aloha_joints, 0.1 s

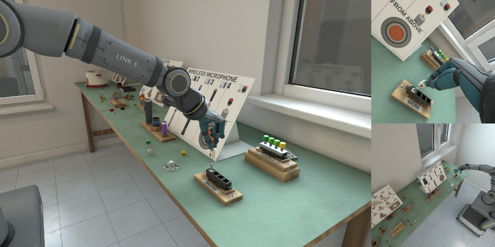R joints 14 22 9 94 -5 23 1, 598 -46 117, 7 -1 -100, 99 -8 7, 0, tips 13 34 105, 14 46 106, 5 37 55. Torso joints 434. Base. Camera 237 -501 379, 49 81 -33, 85 -52 -1
[0.244, 0.386, 0.156, 1.649, -0.082, 0.398, 0.023, 0.00, 0.013, 0.034, 0.105, 0.014, 0.046, 0.106, 0.005, 0.037, 0.055, 0.434, 0.000, 0.000, 0.000]

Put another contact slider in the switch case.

[0.319, 0.430, 0.182, 1.684, -0.048, 0.323, -0.057, 0.00, 0.015, 0.043, 0.102, 0.015, 0.037, 0.103, 0.005, 0.037, 0.056, 0.434, 0.000, 0.000, 0.000]
